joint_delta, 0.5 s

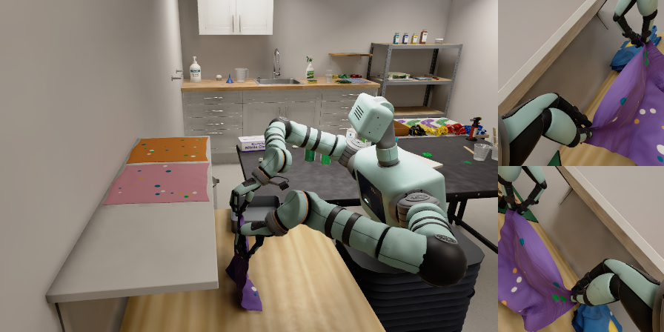R joints 122 41 -83 99 83 -83 103, 598 49 969, 21 5 -98, 94 25 22, 0, tips 13 34 105, 17 45 106, 2 40 106. L joints 97 90 -67 115 89 -61 61, 598 253 967, 21 -5 -98, -94 26 -22, 0, tips 12 -31 104, 19 -42 105, 2 -41 105. Torso joints 124. Base. Camera 673 964 1504, -11 -92 -38, -99 11 0

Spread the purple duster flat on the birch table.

R423472520454472518461500t502524489i500484493m502493496 L427448520452481507479500t502480491i497515492m502508496 T545
